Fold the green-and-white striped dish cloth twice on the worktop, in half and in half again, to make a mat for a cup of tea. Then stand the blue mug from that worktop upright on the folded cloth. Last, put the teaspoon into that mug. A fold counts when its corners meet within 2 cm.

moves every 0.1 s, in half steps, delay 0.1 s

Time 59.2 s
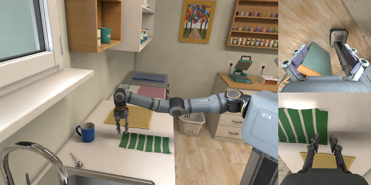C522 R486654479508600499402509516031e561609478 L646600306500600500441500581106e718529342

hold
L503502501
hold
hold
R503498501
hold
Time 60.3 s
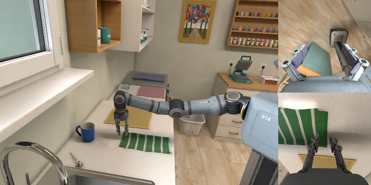C522 R486658479509600499401509515031e561612478 L646601306500600500441500581106e718531343

R505546497
R504532498
R504522500
R504510500
hold
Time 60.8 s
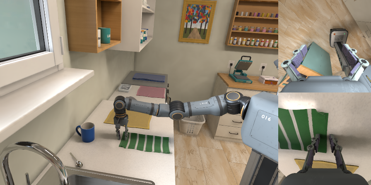C522 R486665478508600499401508513031e562615478 L646601306500600500441500581106e718531343

R506510499 L500500500
R509510500499500498493
R514510497
R517510498500500496485
R523510497500500496500
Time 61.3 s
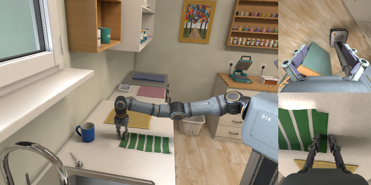C522 R486665478507600499401507513021e563617479 L646601306500600500441500581106e718531343

R523510497500500496492
R524512499500500496492
R521512501500500496494
R516512501
R516512501
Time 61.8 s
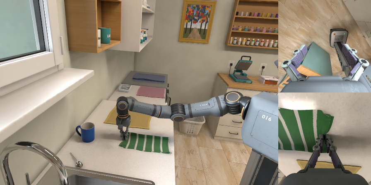C522 R489665477508600499401508513007e565620481 L647601305500600500441500581106e718532343

hold
hold
hold
hold
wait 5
R507504501500500504500
